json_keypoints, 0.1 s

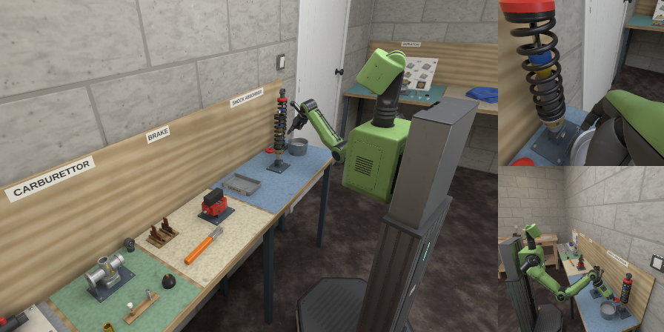R 682 -325 147, 42 30 -86, 38 -91 -13, 47, tips 15 4 125, 15 89 126, 6 43 74, -10 40 66. Base. Camera -306 873 768, 66 -58 -48, -67 -74 -3
{"arm": {"points": [631.3, -360.7, 249.9, 668.9, -294.5, 151.3, 694.4, -355.6, 142.6], "thumb": [15.2, 4.3, 124.8], "index": [15.2, 88.7, 125.5], "middle": [6.2, 43.5, 74.4], "ring": [-10.0, 40.2, 66.4]}, "base": [0.0, 0.0, 0.000]}

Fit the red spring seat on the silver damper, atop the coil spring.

{"arm": {"points": [677.2, -325.1, 222.9, 697.2, -256.0, 121.1, 734.6, -312.2, 113.0], "thumb": [15.1, 3.4, 124.7], "index": [15.2, 89.4, 125.5], "middle": [6.3, 43.5, 74.6], "ring": [-10.0, 40.9, 65.9]}}
